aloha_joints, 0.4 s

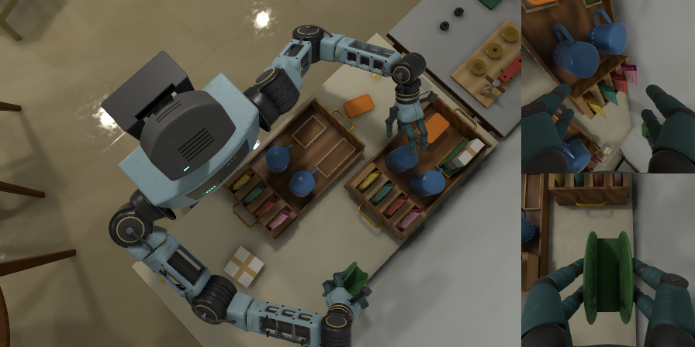R joints 69 3 -44 61 67 -96 44, 572 33 1001, -1 45 -89, 100 1 0, 44, tips 19 -30 131, 19 30 131, -19 29 131, -19 -29 131. L joints -33 47 57 118 -91 80 -29, 401 459 994, 63 -31 -71, 67 -25 70, 94, tips 19 55 131, 19 -55 131, -19 -55 131, -19 55 131. Torso joints 683. Base. Camera 298 -18 2021, -12 10 -99, 69 72 -1
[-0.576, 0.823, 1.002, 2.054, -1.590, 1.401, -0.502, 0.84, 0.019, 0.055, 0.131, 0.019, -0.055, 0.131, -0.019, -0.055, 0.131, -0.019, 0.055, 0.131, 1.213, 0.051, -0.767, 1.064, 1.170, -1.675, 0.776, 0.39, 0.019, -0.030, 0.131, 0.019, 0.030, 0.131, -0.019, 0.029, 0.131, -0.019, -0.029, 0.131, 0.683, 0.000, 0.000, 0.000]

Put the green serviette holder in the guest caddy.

[-0.578, 0.818, 1.007, 2.056, -1.589, 1.403, -0.505, 0.84, 0.019, 0.056, 0.131, 0.019, -0.055, 0.131, -0.019, -0.056, 0.131, -0.019, 0.055, 0.131, 1.211, 0.053, -0.768, 1.072, 1.169, -1.677, 0.781, 0.26, 0.019, -0.022, 0.129, 0.019, 0.017, 0.128, -0.019, 0.018, 0.129, -0.019, -0.019, 0.128, 0.683, -0.048, 0.049, 0.002]
